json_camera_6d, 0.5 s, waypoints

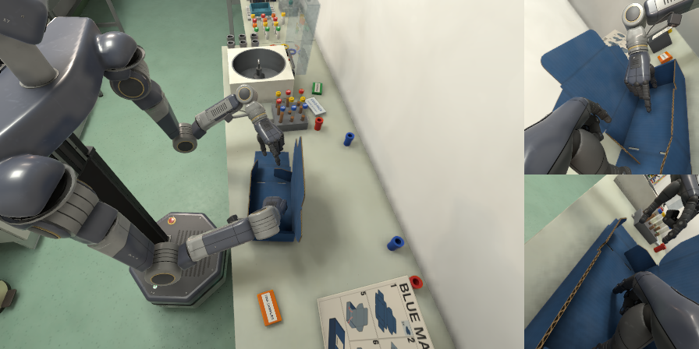R 41 152 886, 20 57 80, 7 -82 57, 61, tips 15 -5 124, 15 99 126, 6 43 74, -10 40 66, -22 39 60. L 33 -62 925, 19 79 59, -53 -43 73, 49, tips 15 -3 124, 15 -91 125, 6 -43 75, -10 -40 66, -21 -39 60. Base. Camera 838, 0 -57 -82
{"right": {"position": [0.041, 0.152, 0.886], "rotation": [-0.976, 0.057, 0.210, 0.075, -0.819, 0.568], "gripper": 0.061, "thumb": [0.015, -0.005, 0.124], "index": [0.015, 0.099, 0.126], "middle": [0.006, 0.043, 0.074], "ring": [-0.010, 0.040, 0.066], "little": [-0.022, 0.039, 0.060]}, "left": {"position": [0.033, -0.062, 0.925], "rotation": [-0.829, 0.448, -0.335, -0.528, -0.427, 0.734], "gripper": 0.049, "thumb": [0.015, -0.003, 0.124], "index": [0.015, -0.091, 0.125], "middle": [0.006, -0.043, 0.075], "ring": [-0.010, -0.040, 0.066], "little": [-0.021, -0.039, 0.060]}, "base": [0.000, 0.000, 0.000]}

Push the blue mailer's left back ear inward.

{"right": {"position": [0.040, 0.165, 0.905], "rotation": [-0.976, 0.057, 0.212, 0.076, -0.819, 0.568], "gripper": 0.061, "thumb": [0.015, -0.005, 0.124], "index": [0.015, 0.099, 0.126], "middle": [0.006, 0.043, 0.073], "ring": [-0.010, 0.041, 0.065], "little": [-0.021, 0.039, 0.060]}, "left": {"position": [0.035, -0.078, 0.925], "rotation": [-0.689, 0.596, -0.412, -0.625, -0.201, 0.755], "gripper": 0.049, "thumb": [0.015, -0.003, 0.124], "index": [0.014, -0.090, 0.125], "middle": [0.006, -0.043, 0.074], "ring": [-0.010, -0.040, 0.066], "little": [-0.021, -0.039, 0.060]}, "base": [0.000, 0.000, 0.000]}
